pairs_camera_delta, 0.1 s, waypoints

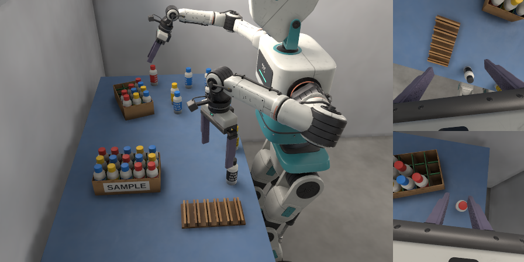R -239 -378 1773, -48 72 50, -7 -60 80, 46. L 65 65 1097, 0 80 60, -50 -52 69, 128. Base. Camera 919, 0 -80 -60

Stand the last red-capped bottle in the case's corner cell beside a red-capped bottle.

R: position x=+7 y=-2 z=+24 rotation rx=-0.4 ry=-0.7 rz=+1.0 | L: position x=-1 y=+0 z=+1 rotation rx=-0.1 ry=+0.8 rz=+0.5 | base forward=+0 left=+0 turn_left=+0.0
